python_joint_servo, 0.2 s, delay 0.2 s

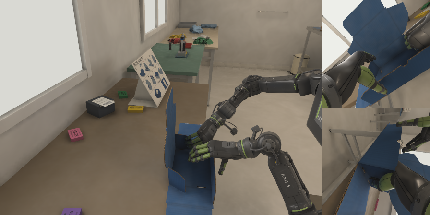R joints 67 40 -84 105 38 -34 -26, 558 -55 830, 77 -3 -64, 0 100 -5, 0, tips 13 35 124, 21 47 125, 4 46 125, -13 47 122, -28 49 109. L joints 20 15 -23 130 0 -83 25, 493 124 893, 43 -5 -90, -90 8 -43, 96, tips 15 12 123, 21 -104 125, 4 -106 125, -13 -107 121, -28 -101 104. Torso joints 341. Base. Camera 530 797 1435, 16 -88 -44, -98 -18 0
right.servo_j([1.163, 0.699, -1.467, 1.827, 0.660, -0.602, -0.462])
right.gripper.move(0.000)
right.move_thumb(0.013, 0.035, 0.124)
right.move_index(0.021, 0.047, 0.125)
right.move_middle(0.004, 0.046, 0.125)
right.move_ring(-0.013, 0.047, 0.122)
right.move_little(-0.028, 0.049, 0.109)
left.servo_j([0.348, 0.267, -0.410, 2.272, -0.007, -1.454, 0.440])
left.gripper.move(0.096)
left.move_thumb(0.015, 0.012, 0.123)
left.move_index(0.021, -0.104, 0.125)
left.move_middle(0.004, -0.106, 0.125)
left.move_ring(-0.013, -0.107, 0.121)
left.move_little(-0.028, -0.101, 0.104)
torso.move(0.341)
base.move(0.000, 0.000, 0.000)

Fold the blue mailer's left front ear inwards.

right.servo_j([1.142, 0.698, -1.464, 1.821, 0.624, -0.591, -0.455])
right.move_thumb(0.017, 0.064, 0.111)
right.move_index(0.019, 0.030, 0.115)
right.move_middle(0.005, 0.038, 0.120)
left.servo_j([0.374, 0.338, -0.274, 2.216, 0.123, -1.501, 0.400])
left.move_index(0.021, -0.106, 0.125)
left.move_little(-0.028, -0.103, 0.102)
